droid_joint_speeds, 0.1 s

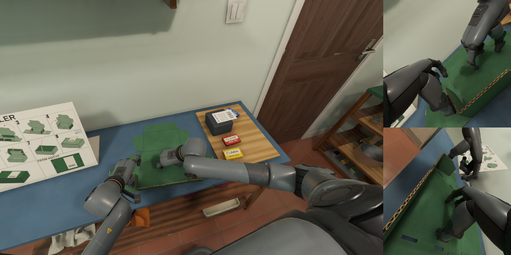R joints 17 44 -53 111 31 -43 -13, 503 -75 799, 30 -8 -95, 37 93 4, 46, tips 17 4 121, 27 89 123, 6 44 75, -13 40 67. L joints -3 28 -41 113 -11 -40 35, 506 73 832, 31 -12 -94, -87 36 -34, 29, tips 16 -15 108, 27 -78 109, 6 -44 75, -13 -40 67. Torso joints 693. Base. Camera 121 -29 1448, 64 -25 -73, -37 -93 0

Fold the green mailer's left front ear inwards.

[0.00, 0.01, 0.00, 0.00, 0.00, 0.01, 0.00, 0.54, 0.000, 0.000, 0.000, 0.000, -0.005, -0.009, 0.000, 0.000, 0.000, 0.000, 0.000, 0.000, -0.10, -0.24, -0.14, -0.02, -0.34, -0.07, 0.05, 0.70, 0.000, 0.000, 0.000, 0.000, 0.000, 0.000, 0.000, 0.000, 0.000, 0.000, 0.000, 0.000, 0.000, 0.000, 0.000, 0.00]
